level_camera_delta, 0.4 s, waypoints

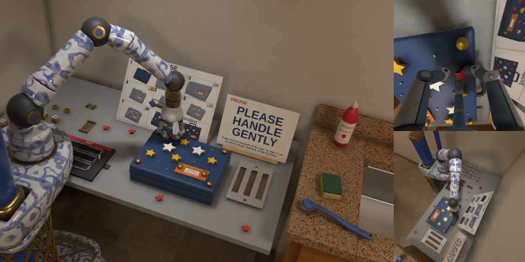R -6 1114 1332, -1 100 -1, 85 1 53, 19, tips 0 -18 146, 15 9 147, -16 8 146. Base. Camera 1215, 6 63 77, 100 -9 0

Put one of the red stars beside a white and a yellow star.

R500500500500500500505t500496500i503501500m497501500 B500500500
